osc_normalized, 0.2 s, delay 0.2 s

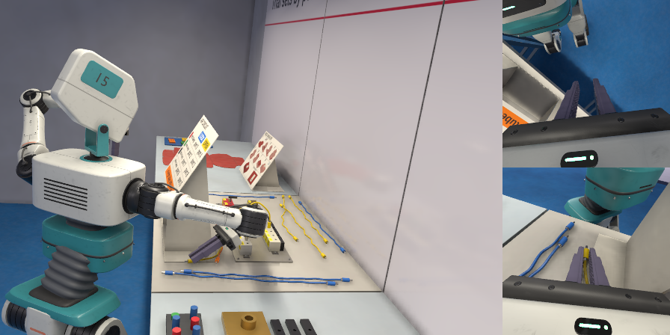R 216 -311 25, -63 57 -53, 68 74 0, 13. L 319 142 262, -5 0 -100, 7 100 0, 32. Base. Camera -1082 -950 752, 91 33 -25, 36 -93 11

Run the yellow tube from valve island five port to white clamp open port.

[0.090, -0.113, 0.106, -0.104, -0.105, 0.025, 0.99, 0.000, 0.000, 0.000, 0.000, 0.000, 0.000, 0.51, 0.000, 0.000, 0.000]
